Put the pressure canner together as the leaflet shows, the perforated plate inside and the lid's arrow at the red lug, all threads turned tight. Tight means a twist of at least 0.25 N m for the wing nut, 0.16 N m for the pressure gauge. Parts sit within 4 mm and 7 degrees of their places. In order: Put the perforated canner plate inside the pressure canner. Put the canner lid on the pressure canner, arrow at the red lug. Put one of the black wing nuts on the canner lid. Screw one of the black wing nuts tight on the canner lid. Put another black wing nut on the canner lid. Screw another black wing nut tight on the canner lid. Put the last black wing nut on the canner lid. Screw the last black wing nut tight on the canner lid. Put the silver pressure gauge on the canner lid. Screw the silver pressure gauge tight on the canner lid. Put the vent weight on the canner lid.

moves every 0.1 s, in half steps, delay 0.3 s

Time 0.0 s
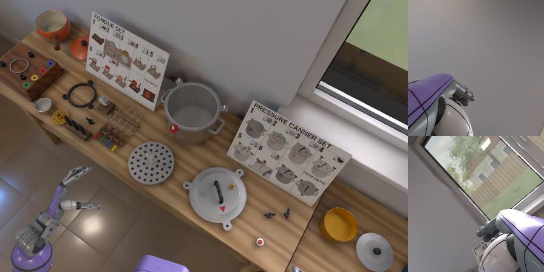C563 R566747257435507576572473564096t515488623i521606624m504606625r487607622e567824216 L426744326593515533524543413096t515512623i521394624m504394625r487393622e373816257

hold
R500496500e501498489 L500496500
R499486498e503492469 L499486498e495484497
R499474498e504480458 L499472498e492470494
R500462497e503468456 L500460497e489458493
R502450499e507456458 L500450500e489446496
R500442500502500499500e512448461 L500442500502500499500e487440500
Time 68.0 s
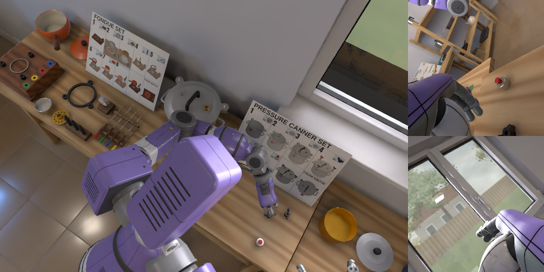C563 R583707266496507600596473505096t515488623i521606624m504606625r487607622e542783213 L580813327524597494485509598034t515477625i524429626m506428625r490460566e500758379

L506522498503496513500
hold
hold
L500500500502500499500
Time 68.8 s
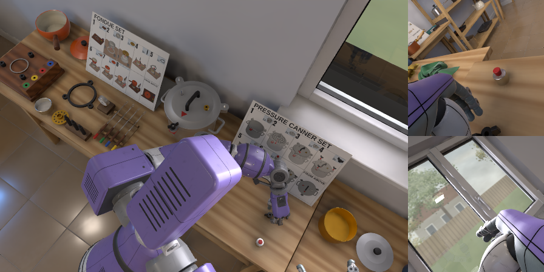C563 R583707266496507600596473505096t515488623i521606624m504606625r487607622e542783213 L584823325500600499475501597034t515477625i524429626m506428625r490460566e512758366

L498516501
L498532501501500502500
L500538500
L502532499
L500522500
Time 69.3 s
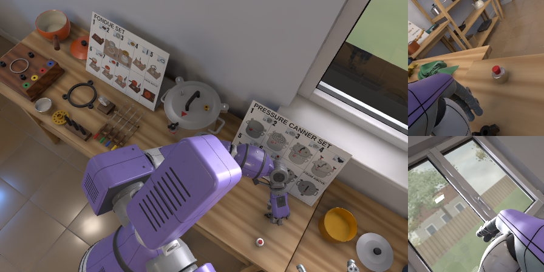C563 R583707266496507600596473505096t515488623i521606624m504606625r487607622e542784213 L583826325500600500475500597034t515477625i524429626m506428625r490460566e512759364

hold
hold
hold
Lt500493500i500506500m500506500
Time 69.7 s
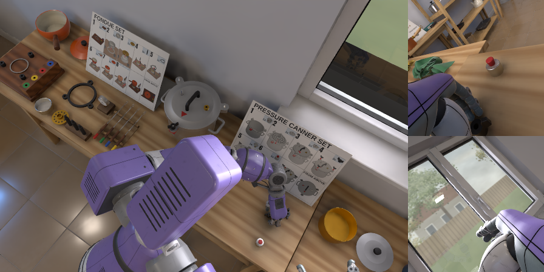C563 R583707266496507600596473505096t515488623i521606624m504606625r487607622e542783213 L583831325500600500475500597034t515477625i524429626m506428625r490460566e512761361

Lt500489500i500512500m500511500
Lt500496499i500502499m500502499
Lt501490497i499504498m500504498r500500498
Lt500497500i500504500m500504500r500500501
Lt500497500i500503500m500503500r500500499
Lt501492498i499506499m500504499r500499498
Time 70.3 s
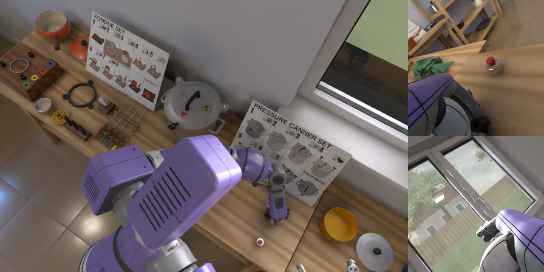C563 R583707266496507600596473505096t515488623i521606624m504606625r487607622e542783213 L583831325500600500475500597019t515470624i524436625m506435625r490460566e512761361

Lt502484494i499507497m500506497r500500497
L500494500r500500497
L500482500t501485495i499508498m500507497r500500497e500486513
L500464500i499509498r500500497
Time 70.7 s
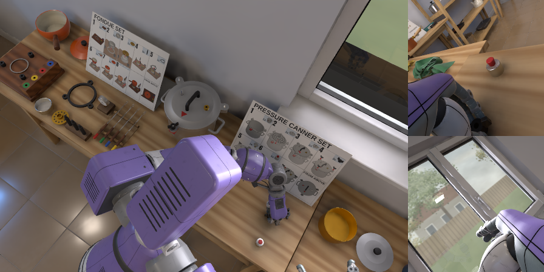C563 R583707266496507600596473505096t515488623i521606624m504606625r487607622e542784213 L583831325500600500475500597015t515468624i523438625m506437625r490459564e512761361

L500448500r500500497
L500444500m499508497r500499497
L500452500
L498468501
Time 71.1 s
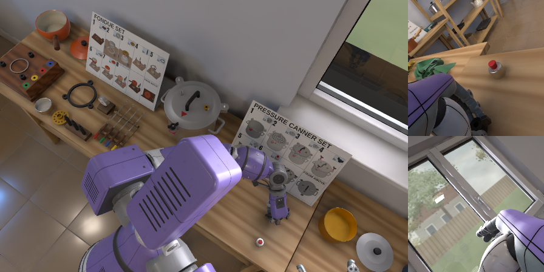C563 R583707266496507600596473505096t515488623i521606624m504606625r487607622e542783213 L583826325500600500475500597014t515466623i524438625m507437625r490459560e512757365

L500486500r500499498
hold
hold
hold
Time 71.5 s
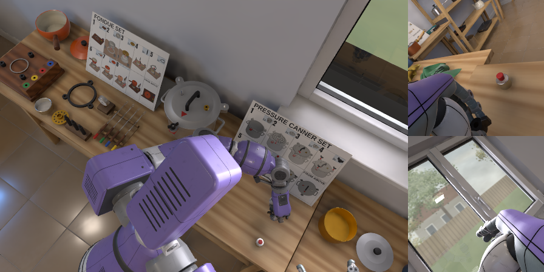C563 R583707266496507600596473505096t515488623i521606624m504606625r487607622e542784213 L583817325500600500475500597013t515467623i524438625m506438625r490458557e512755368

L498480501
L498458504500498503500
L496424514504490507500e500454528
L491404523507482515500e502436534
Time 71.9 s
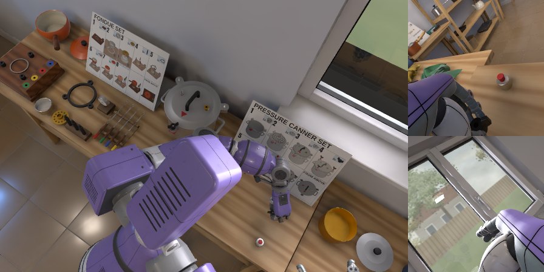C563 R583707266496507600596473505096t515488623i521606624m504606625r487607622e542784213 L583816325500600500475500597013t515467623i524438625m506438625r490458556e512754369

L485386544512468527500e501420538
L476392562516454538500e498420533
L473398580522440542500e493416532
L470418582525434542500
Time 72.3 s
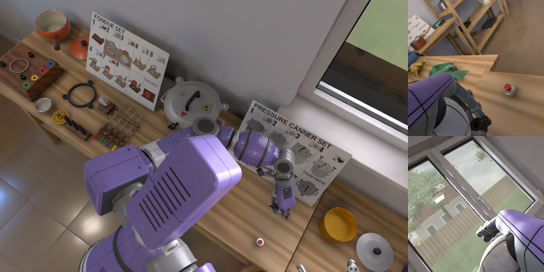C563 R583707266496507600596473505096t515488623i521606624m504606625r487607622e542784213 L580794332485599505460489591013t515467623i524438625m506438625r490458556e512742375

L468436586526428541500
L468450586528424537500
L468458589528422531500
L468466586529422528500t503485496i498509497m500507498r500499500e475452520
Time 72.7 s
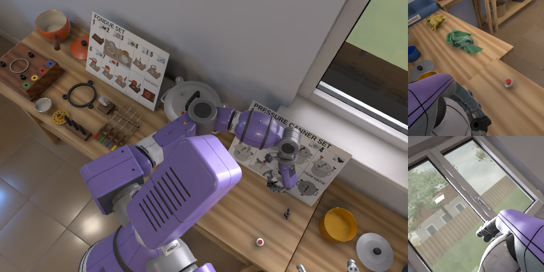C563 R583707266496507600596473505096t515488623i521606624m504606625r487607622e542784213 L574779347458590508433463564013t515467623i524439625m506438625r490458556e509727381

L465472586530420524500
L465476583531422518500
L465478586533420514500
L462482586533418512500
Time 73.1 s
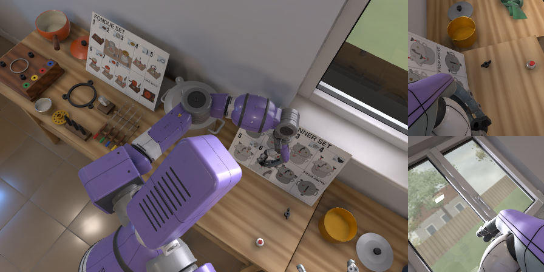C563 R583707266496507600596473505096t515488623i521606624m504606625r487607622e542784213 L565771367438578493421438504013t516467624i524438625m506438625r490457556e504718386

L462486583533420509500e466468518
L462490583535420505500t501486495m500506497
L463492580537420501500
L461496582537420498500
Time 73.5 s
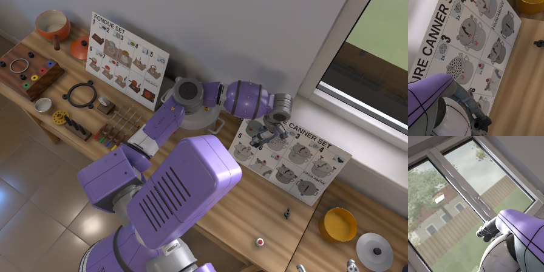C563 R583706266496507600596473505096t515488623i521606624m504606625r487607622e542784213 L558767382441577477437438454013t516467624i524438625m506438625r490457556e497712391

L461496579537422495500
L460502577538422492500
L459506576541422490500e466492515
L462508573541426487500e473492512
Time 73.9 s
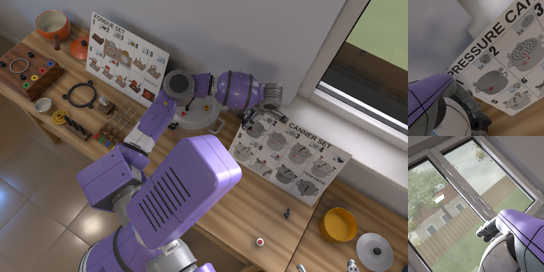C563 R583707266496507600596473505096t515488623i521606624m504606625r487607622e542784213 L551766398458585468475456414014t516467624i524439625m506438625r490457556e490709395

L460514574544424484500e476500512
L461522572543426483500e481506511
L462534568543430483500
L466542562540436482500
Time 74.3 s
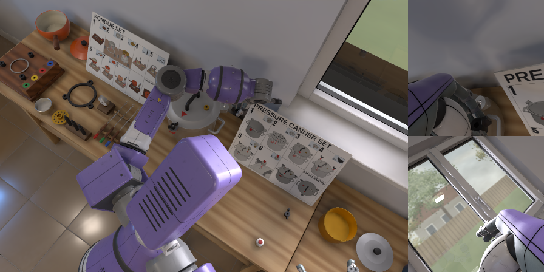C563 R583707266496507600596473505096t515488623i521606624m504606625r487607622e542784213 L544769414482596479525483405014t516467624i524439625m506438625r490457556e484708398

L476548543528456487500
L488542523516476492500
L496524508
L498508501503498500500
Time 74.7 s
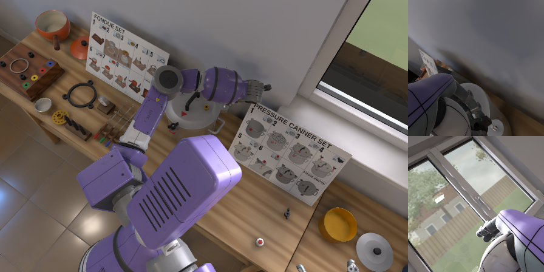C563 R583707266496507600596473505096t515488623i521606624m504606625r487607622e542784213 L538777428499600500563501422014t516467624i524439625m506438625r490457556e481712400

hold
hold
L500508500
L500516500
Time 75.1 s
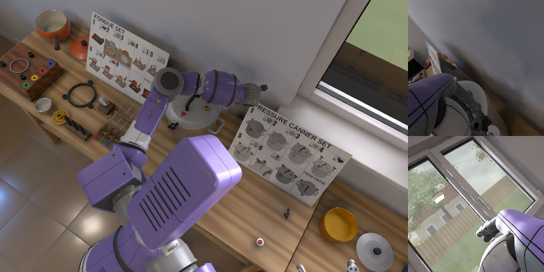C563 R583707266496507600596473505096t515488623i521606624m504606625r487607622e542784213 L537780429500600504566503425014t516467624i524439625m506438625r490457556e482714400

L500520500497500500500
L501518502
L501516502
L500514500
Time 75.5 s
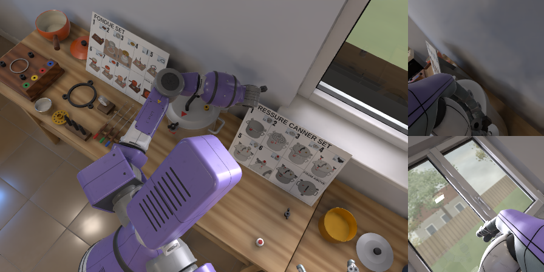C563 R583707266496507600596473505096t515488623i521606624m504606625r487607622e542784213 L537783429500600503566503425014t516467624i524439625m506438625r490457556e482715400

hold
hold
hold
L500506500
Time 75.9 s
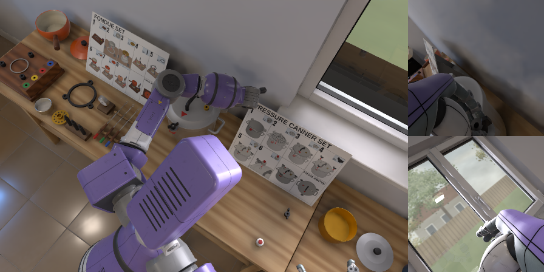C563 R583707266496507600596473505096t515488623i521606624m504606625r487607622e542784213 L537785429500600503566502425014t516467624i524439625m506438625r490457556e482717400

L500512500500504500500
L500510500500524500500
L500504500500550500500e459486513
L500502500500574500500
L498502501500590500500
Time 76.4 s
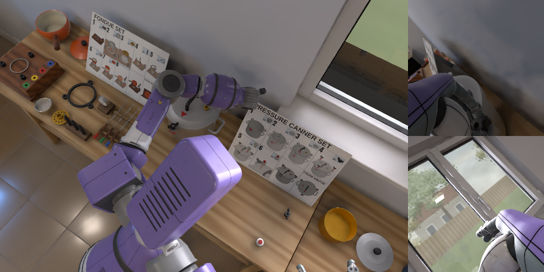C563 R583707266496507600596473505096t515488623i521606624m504606625r487607622e542784213 L537787429500600503563502423013t516467624i524438625m506438625r490457556e481717400

L498502501499600498500e406492521
L497502500499602498500
L499502498499594498500t500485495i498509497
L500502500500580500500
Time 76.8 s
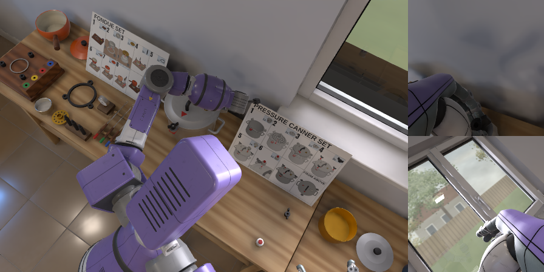C563 R583707266496507600596473505096t515488623i521606624m504606625r487607622e541783213 L537787429501600503514502401013t516467624i524439625m506438624r490457556e466714404

L500500500502548499500e456518503
hold
hold
hold
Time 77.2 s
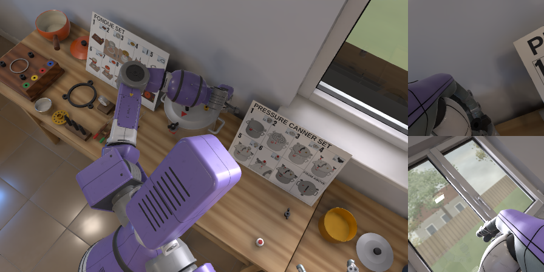C563 R583707266496507600596473506096t515488623i521606624m504606625r487607622e541783213 L537787429502600501454502411014t516467624i523438625m506438624r490457556e451716406

Lt500492498i499505498m500503499
Lt501500500i500500501m500501500
Lt500501500i500499500m500499500
L500502500t500501500i500499500m500498500
Lt500502500i500498500m500498500
Lt500502500i500497500m500497500
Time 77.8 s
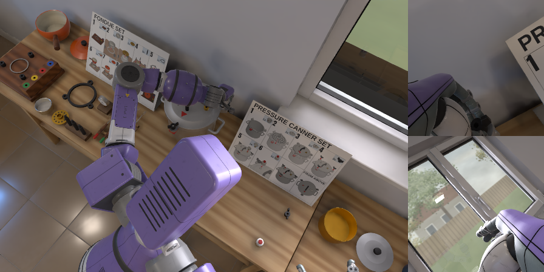C563 R583707266496507600596473505096t515488623i521606624m504606625r487607622e541783213 L537787429503600502452503412016t516469624i523437626m506438625r490457556e450717406

Lt499509500i500491500m500490500r500502504
Lt499514500i500487500m500486500r500501505
Lt499513500i500488500m500488500r500501505
Lr500501505
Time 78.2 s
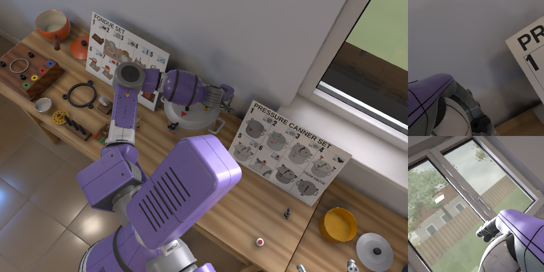C563 R583707266496507600596473505096t515488623i521606624m504606625r487607622e541783213 L537787429503600501452503412030t516475624i523430626m506430625r490458558e450717406

Lr500501504
Lr500501504
Lt500501500
hold
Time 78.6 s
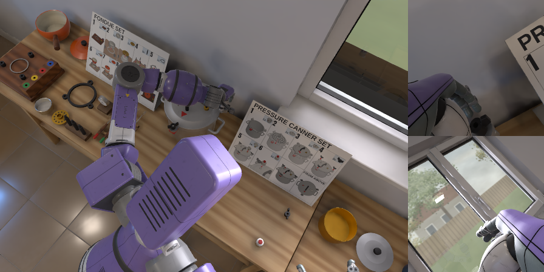C563 R583707266496507600596473505096t515488623i521606624m504606625r487607622e541783213 L537787429503600502452503412049t515485624i523421626m506421625r490459564e450717406

L494494515498492501500
L482484541497476505500
L479482556497458505500
L486490556500446503500
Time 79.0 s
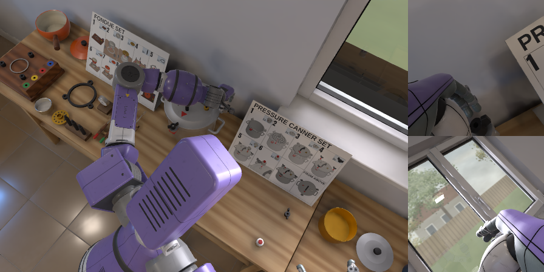C563 R583707266496507600596473505096t515488623i521606624m504606625r487607622e541783213 L536787430503600501454502411050t515486624i523421626m506421625r490460566e450717406

L497498547501438502500e557494497
L510500534500434500500e575492493
L521500519500436500500
L529502504501446502500t502495500
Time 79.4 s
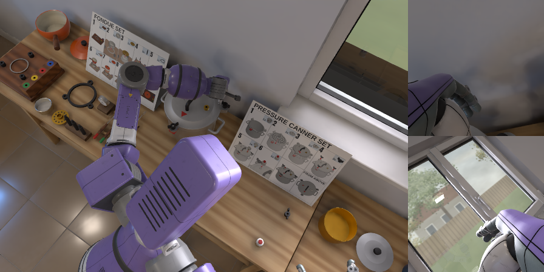C563 R583707266496507600596473505096t515488623i521606624m504606625r487607622e541783213 L533785441500600500487500401053t515489624i523421626m506421625r490460566e457716406

L533500486501462502500t504495500
L533500470500482500500t505497501
L522500461t505500501
L507502455t504503501
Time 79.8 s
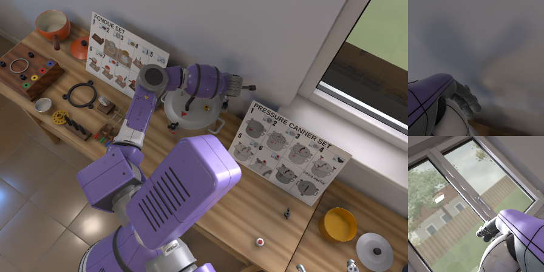C563 R583707266496507600596473505096t515488623i521606624m504606625r487607622e541783213 L538785442500600500525500403048t512483624i523421626m506421625r490460566e472716403

L490502456t502505500
L473502465t500506500
L461502478t498506500e468492508
L455502493t497505500
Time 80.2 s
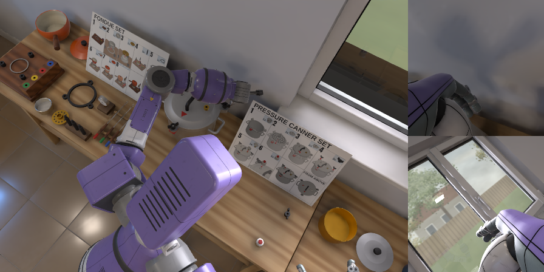C563 R583707266496507600596473505096t515488623i521606624m504606625r487607622e541783213 L540785434500600500527500404046t519482625i523421626m506421625r490460566e473716403

L458500512t496504500
L465500527t495503500
L477500538t494500500
L492502543t494498499
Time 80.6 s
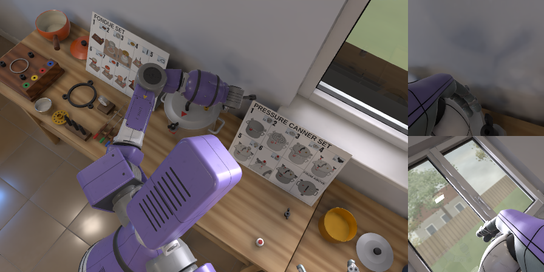C563 R583707266496507600596473505096t515488623i521606624m504606625r487607622e542784213 L532785432500600500527500404052t519488625i523421626m506421625r490460566e466715405

L509500542t495495499
L525500536t497493499
L538500523t500492500
L543500508t503492500
